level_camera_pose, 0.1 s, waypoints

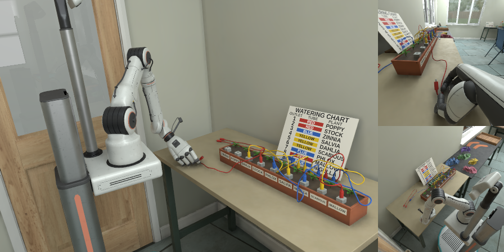R -28 762 1586, 52 84 18, 34 -1 -94, 0, tips 26 56 152, 25 87 153, 9 62 96, -14 57 86, -30 57 77. Base. Camera 1558, -3 33 94, 100 10 0
R493690647552584518534499406000t500500500i500500500m500500500r500500500l500500500 B500500500

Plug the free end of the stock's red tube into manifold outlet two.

R493691647551584518534499406000t501510495i501491497m500500496r500501496l500501497
